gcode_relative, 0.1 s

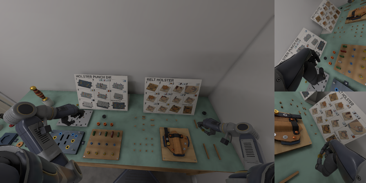R 405 -432 69, 1 -1 -100, 80 60 0, 5, tips 18 32 106, 18 61 108, 7 45 63, -10 43 56, -22 42 51. L 359 355 233, 0 0 -100, -78 63 0, 10, tips 17 -29 107, 18 -65 108, 6 -44 74, -10 -40 66, -22 -39 59. Base. Head 3 48. Camera 111 3 770, 67 4 -74, 5 -100 0

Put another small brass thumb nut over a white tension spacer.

T1 G91 G1 X-6.6 Y10.7 Z0.7 A0.3 B0.1 C7.1 S0.0
T2 G91 G1 X0.0 Y0.0 Z0.0 A0.0 B0.0 C0.0 S10.5
